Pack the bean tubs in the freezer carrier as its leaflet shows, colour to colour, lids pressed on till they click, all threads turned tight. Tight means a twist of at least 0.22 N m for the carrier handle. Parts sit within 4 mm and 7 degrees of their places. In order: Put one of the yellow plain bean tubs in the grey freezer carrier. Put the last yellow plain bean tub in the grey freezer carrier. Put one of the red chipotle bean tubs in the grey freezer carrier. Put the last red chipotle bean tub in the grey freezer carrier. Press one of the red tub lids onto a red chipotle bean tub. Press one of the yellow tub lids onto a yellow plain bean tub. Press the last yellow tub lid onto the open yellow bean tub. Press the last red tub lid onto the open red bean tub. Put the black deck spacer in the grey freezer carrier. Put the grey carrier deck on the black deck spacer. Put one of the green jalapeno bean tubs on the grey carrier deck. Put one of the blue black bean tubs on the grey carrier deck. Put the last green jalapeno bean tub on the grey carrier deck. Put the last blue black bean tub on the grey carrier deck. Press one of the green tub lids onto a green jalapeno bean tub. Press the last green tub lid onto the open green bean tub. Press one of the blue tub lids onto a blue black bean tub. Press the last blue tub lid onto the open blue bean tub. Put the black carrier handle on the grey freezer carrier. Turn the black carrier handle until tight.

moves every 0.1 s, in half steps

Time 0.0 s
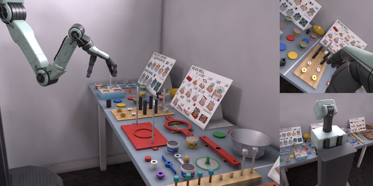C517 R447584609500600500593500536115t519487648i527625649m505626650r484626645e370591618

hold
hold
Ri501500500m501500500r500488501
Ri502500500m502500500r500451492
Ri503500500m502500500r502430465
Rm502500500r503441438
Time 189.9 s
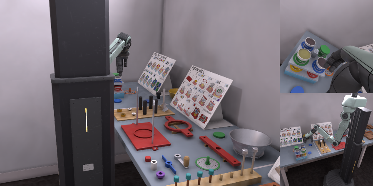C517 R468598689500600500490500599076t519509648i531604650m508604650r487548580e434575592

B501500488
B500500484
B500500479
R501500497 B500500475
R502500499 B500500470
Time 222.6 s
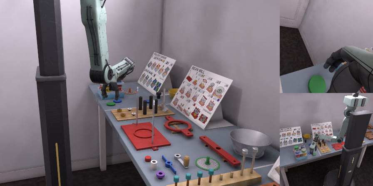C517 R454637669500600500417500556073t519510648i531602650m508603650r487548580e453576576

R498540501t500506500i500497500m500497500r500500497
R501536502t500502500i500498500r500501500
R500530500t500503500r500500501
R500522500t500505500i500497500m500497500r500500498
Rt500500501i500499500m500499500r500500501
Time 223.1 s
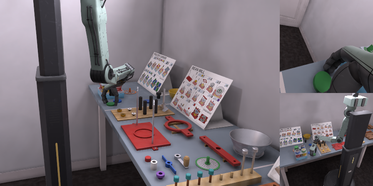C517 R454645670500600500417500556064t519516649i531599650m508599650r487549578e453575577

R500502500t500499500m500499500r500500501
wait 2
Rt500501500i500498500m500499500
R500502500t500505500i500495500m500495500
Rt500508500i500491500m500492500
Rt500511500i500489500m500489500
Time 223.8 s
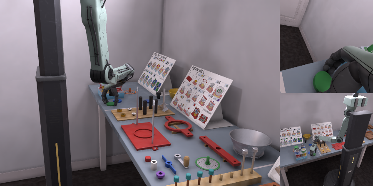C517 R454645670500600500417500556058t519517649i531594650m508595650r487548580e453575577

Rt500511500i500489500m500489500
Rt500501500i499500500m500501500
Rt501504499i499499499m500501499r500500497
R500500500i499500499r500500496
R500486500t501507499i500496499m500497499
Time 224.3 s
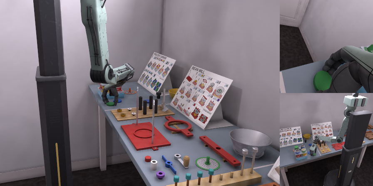C517 R454645670500600500417500556053t520520648i531592650m508592649r487549577e453575577

R500468500r500500497
R499448503i500495500m500497500r500500497
R497432503500502500500
R497418510r500501497
R495410517498504501500
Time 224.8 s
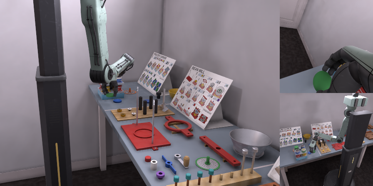C517 R453627671500600500418500557052t520520648i531591650m508591650r487549572e453576576

R490406531498504501500
R485410542498504501500
R482418556498504501500
R478426568501504502500
R475438577501504502500
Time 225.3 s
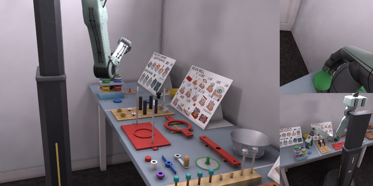C517 R448604686500600500420500560052t520520648i531591650m508591650r487550571e455572590

R472452580500504500500
R471468579500504500500
R475482571
R482494551503502501500
R489504534503502501500
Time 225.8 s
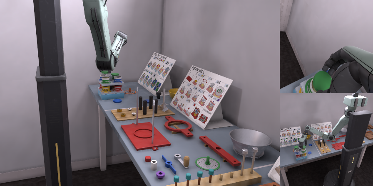C517 R442599704500600499422500562052t520520648i531591650m508591650r487550571e455565607

R493506515
hold
R500500500
R502500499
hold
R502500499
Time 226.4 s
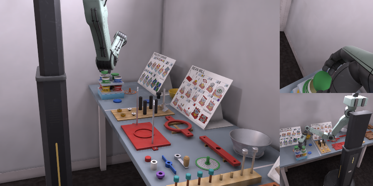C517 R441599705500600500422500563052t520520648i531591650m508591650r487550571e455565608

R502500499
R502500499
R502500499
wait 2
R500514500
R500528500
R501534497
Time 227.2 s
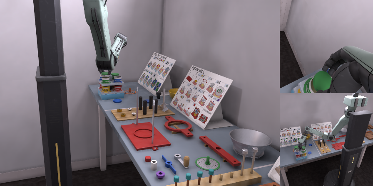C517 R442602705500600500422500563052t520520648i531591650m508591650r487550571e455565608

R502530499
R501520497
R500510500
R500508500
R499506498
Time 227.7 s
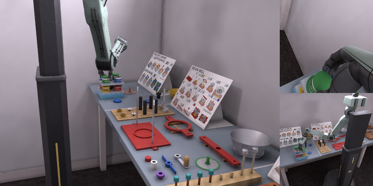C517 R442607705500600500422500563052t520520648i531591650m508591650r487550571e455566607

R499508498
R500510500
hold
hold
hold
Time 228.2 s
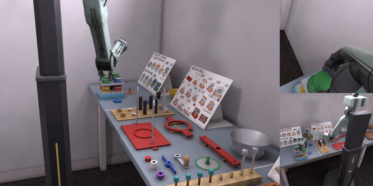C517 R442609705500600500422500563052t520520648i531591650m508591650r487550571e455566606

R500502500t500509499i499494499m500496499
R500504500t501522497i498488498m500490498
R500508500t502535491i498482496m500484495
R500510500t503541488i498479495m499482494r500501498
R500514500t503542488i498478495m499481494
R500520500r500501497
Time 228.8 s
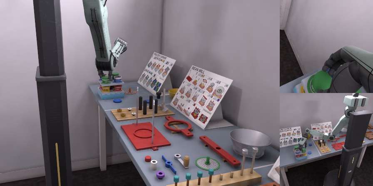C517 R442609705500600500422499563049t519521648i532590650m508589649r487550570e455566606

R500524500r500501498
R500526500
R500526500
hold
hold
R500514500t502522496i498489498m500490498
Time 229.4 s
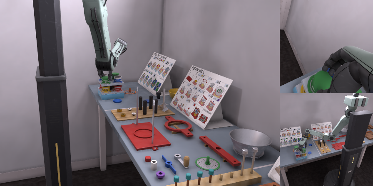C517 R442610705500600501422499563049t519521649i532589650m508589649r487551568e455566606

R500504500t500501500i500499500m500499500
R500500500t500499500i500501500m500501500
R500496500
R502494499t500501500i500501500m500501500
Rt500500499i500501500m500501500
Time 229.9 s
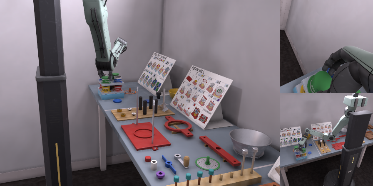C517 R442609705500600500422500563054t519518649i532592650m508591649r487551568e455566606

Rt500496500i500505500m500505500r500500501
R500498500t500492500i499509500m500509500r500498505
R500486500t500491500i499510500m500511500r500497508
R504472499t500493500i499508500m500509500r500498508
R519468489500506500500i499504500m500504500r500499506
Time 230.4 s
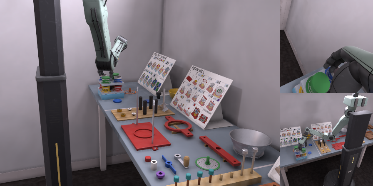C517 R443605705500600500422500563075t519509649i531603650m508604649r487549577e455566607

R540476475500514500500
R563490462500520500500t501500500r500500502
R581500454500524500500
R590508450498526501500
R594512453497528499500
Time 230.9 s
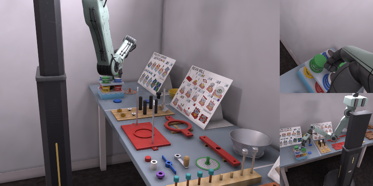C517 R463603693499600500438499578076t520508649i530604650m508604649r487548579e459570596

R596516459497530499500
R598520466499532498500
R603524478499532498500
R603530486499532498500
R602534495499532498500
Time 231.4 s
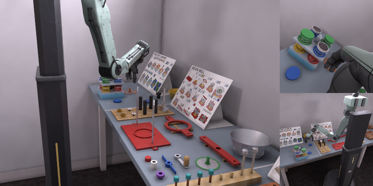C517 R490610686499600500464500593076t520508649i530604650m508604649r487548579e463572588

R600538500499532498500
R597546503499530498500
R589554504499528498500
R570564505501526497500
R548572504501522497500
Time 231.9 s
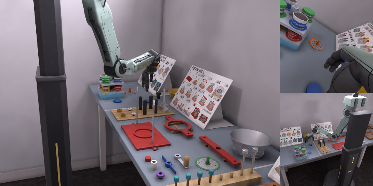C517 R513625687499600500490500599076t520508649i530604650m508604649r487548579e469570589

R524568502501518497500
R509554501501512497500
R503532501501506497500
hold
hold
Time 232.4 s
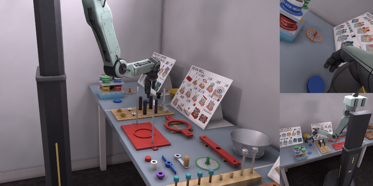C517 R516634687499600500498500600076t520508649i530604650m508604649r487548579e469570589

hold
hold
R498500501
R496500501
hold
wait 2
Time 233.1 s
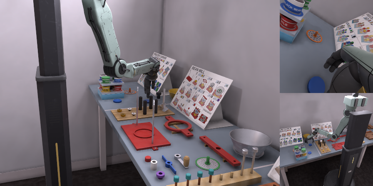C517 R515634687500600500498500600076t520508649i530604650m508604649r487548579e469570589

R500516500t500504500i500496500m500497500
R500534500t500505500i500498500m500498500
R500538500t500517499i500492500m500492499r500500498
R500536500t500502500i500498500m501498500r500500501
R500530500t500507500i500496500m500496500r500500501
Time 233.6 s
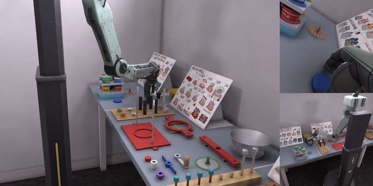C517 R515643687499600500498500600061t520518648i530598650m508598649r487548579e470570590

R500522500t500493500i500501500m500501501
R500512500
hold
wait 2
Rt500505500i500497500m500497500
R500502500t500509500i500493500m500493500
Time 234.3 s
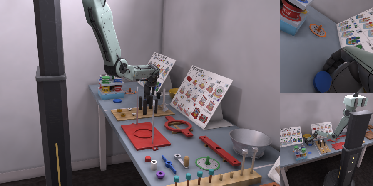C517 R515645688500600500498500600065t520514648i530598650m508598650r487548580e470570591

Rt500511500i500490500m500490500
Rt500511500i500489500m500489500
Rt500499500i501500500m501500500
Rt500503500i500500499m500500499r500500498
R499502498t500505499r500500496
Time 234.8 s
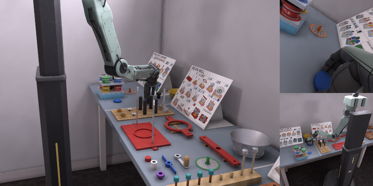C517 R515645688500600500498500600053t520519649i531591650m508592650r487548579e470570591

R499498498t500506500i499498500m500498500
R500484500500502500500m500497500r500500496
R501466502500504500500i500497500r500500497
R497448503500510500500r500500497
R489434504500516500500t501505499r500501497
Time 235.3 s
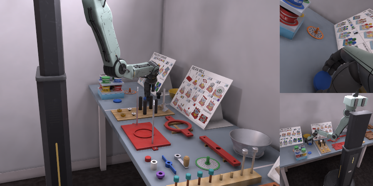C517 R515639688500600500502500600052t519521649i531591650m508592650r487549573e468571589

R474422511500520500500
R460418519500526500500
R443426529498530501500
R428438535498530501500
R418446538500532500500
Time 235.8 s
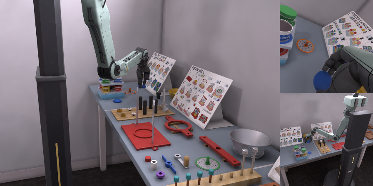C517 R502618694500600500526500596052t520521649i531591650m508592650r487550571e460573587

R414452540500534500500
R414454540500532500500
R415454541500532500500
R415456541500530500500
R416460539498528501500
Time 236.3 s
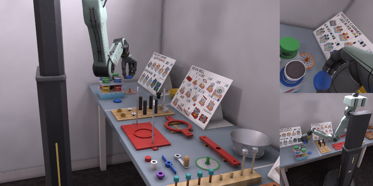C517 R479606705500600501555499584052t520521649i531591650m508592650r487550571e453571594

R424464536499524503500
R435468532501520502500
R451482522500514500500
R467494514500510500500
R484498508
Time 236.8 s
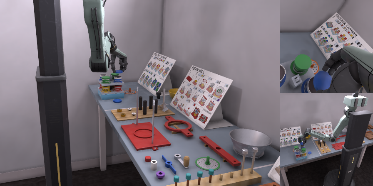C517 R462599712500600501569499572052t520521649i531591650m508592650r487550571e446567604

hold
hold
hold
hold
hold
R503500497
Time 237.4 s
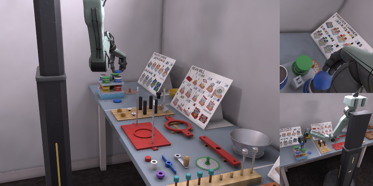C517 R462599712500600501569500572052t520521649i531591650m508592650r487550571e446567605

hold
hold
hold
R500516500
R498530501
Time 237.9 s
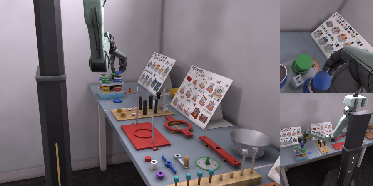C517 R462601712500600500569500572052t520521649i531591650m508592650r487550571e446567604

R498532501
R500528500
R499520498500500500500
R499512498
R500506500
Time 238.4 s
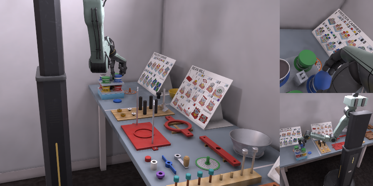C517 R462607712500600500569500572052t520521649i531591650m508592650r487550571e446568603

R500506500
R500506500
R500508500
hold
hold
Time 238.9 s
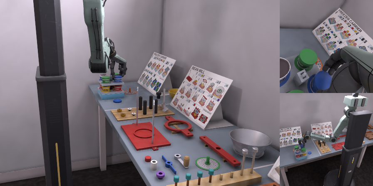C517 R462609712500600500569500572052t520521648i531591650m508592650r487550571e446568602

hold
R500502500t501514498i499493499m500493498
R500506500t503528494i498486498m500486496
R500508500t504540489i498480496m499480494r500501499
R500510500t504540488i498480496r500501498
R500514500t504541488i498479496m500480494r500501497
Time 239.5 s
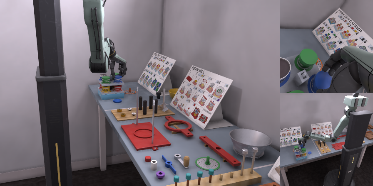C517 R462609712500600501569500572048t520523648i531589650m507590649r487550570e446568602

R500520500
R500524500r500501498
R499528498
hold
hold
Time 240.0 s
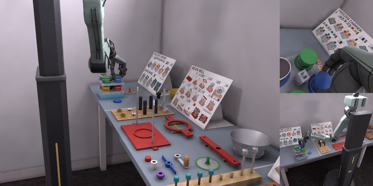C517 R462610712500600501569499572048t519522649i532589650m508590649r487552567e446568602

R499514498t503531492i498484497m500485496
R499504498t501511498i499495499m500495499
R500500500t500499500i500501500m500501500
R500498500
R499496498t500499500i500501500
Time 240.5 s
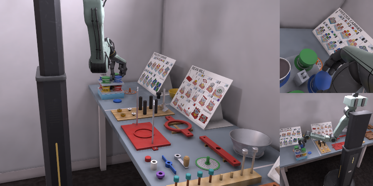C517 R462609712500600500569500572053t520520649i532591650m508592650r487552567e446568602

Rm500501500
Rt500498500i500503500m500503500
R503498501t500493500i500506500m500507500r500499503
R503486501t500491500i499509500m500509500r500499506
R501474497t500491500i499510500m500510500r500499506
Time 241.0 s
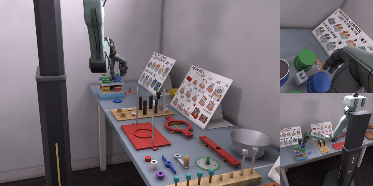C517 R462607712500600500569500572068t520512649i531599650m508600650r487550572e446568603

R510474488r500499507
R525484474i500503500m500502500r500499506
R539506454r500498505
R541526438
R520536427
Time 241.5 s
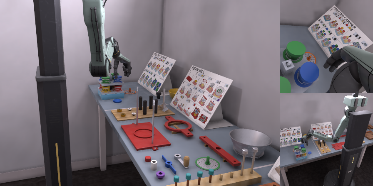C517 R470608701500600500569500572077t519508649i531604650m508604650r487548579e449571594

R487542424
R471558436
R468572454
R479580471
R490578484
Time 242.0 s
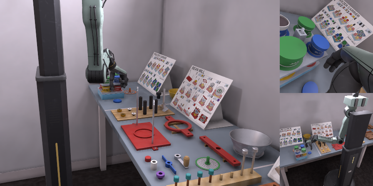C517 R464625687500600500569500572077t520508649i531604650m508604650r487548579e447576577

R495566493
R497548497
R500526500
R500508500
hold
hold
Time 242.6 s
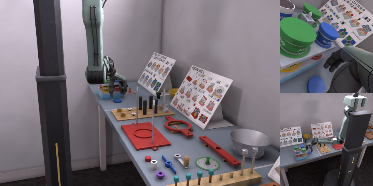C517 R463634687500600500569500572077t520508649i531604650m508604650r487548579e447576575

R500516500t500503500i500499500m500498500
R500534500t500505500i500496500m500495500
R500540500
R500536500t500501500i500501500m500499500
R500530500t500509500i499497500m500496500r500501499
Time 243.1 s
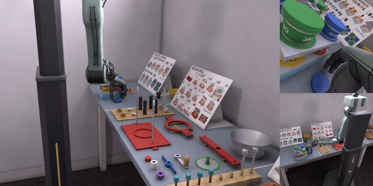C517 R463642687500600500569500572069t520512649i531601650m508600650r487548579e447576576

R500522500t500501500i500499500m500499500r500501500
Rt500505500i500497500m500497500
R499504498t500496500i500500499m500501500r500500501
hold
R500500500
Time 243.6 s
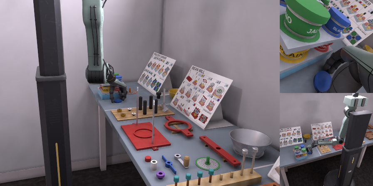C517 R463645686500600500569500572065t520514649i531599649m508598650r487549580e447576576

hold
Ri500500501
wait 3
R501500502t500504500i500497500m500497500
R501502502t500507500i500494500m500493500
Rt500510500i500491500m500490500
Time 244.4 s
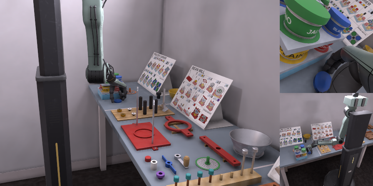C517 R464645687500600500569500572061t520516649i530597650m508596650r487549580e447576577

Rt500511500i500489500m500489500
Rt500501500i500488500m501500500
R499502498t500501499i500500499m500499499r500500499
Rt500505499m500498499r500500496
R497500499t501507499
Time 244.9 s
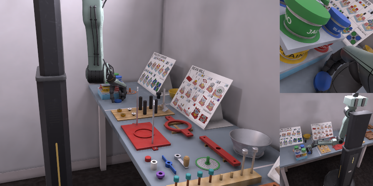C517 R463645687500600500569500572053t519518648i531591650m508591650r487549578e447576576

R500486500t501507500i500498500m500497500r500500496
R500468500r500500497
R500450500500498500500t500505500m500496499r500500497
R498434501500494500500
R497420503498494501500r500501498
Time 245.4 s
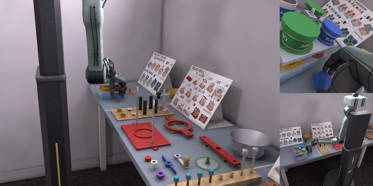C517 R463635687500600501568500574052t520520649i531591650m508591650r487549573e447576575

R495410504498494501500
R490404508500492500500
R484402510500490500500
R474404516498490501500
R463414522498490501500
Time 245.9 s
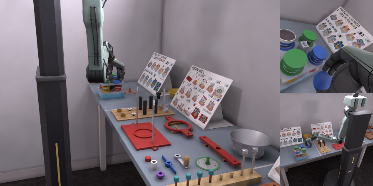C517 R459609689500600501562500579052t520520649i531591650m508591650r487550572e447575579

R444436533497490499500
R425462546498490501500
R424482561500490500500
R433490573500490500500
R450492584500490500500
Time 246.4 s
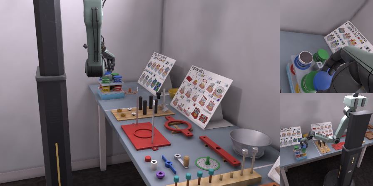C517 R442599703501600500554500584052t520520649i531591650m508591650r487550572e442571595

R466494589501492502500
R477494583501494502500
R484496572503494501500
R490502555503494501500
R496506536
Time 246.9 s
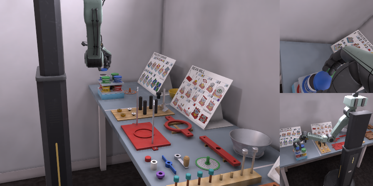C517 R435598724500600499548501587052t520520649i531591650m508591650r487550572e438562613

R499506515
R501502504
hold
hold
hold
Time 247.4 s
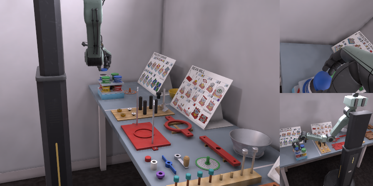C517 R435599726500600500548500588052t520520649i531591650m508591650r487550572e438561615

hold
R500514500
R500528500
R499534498
R499530498
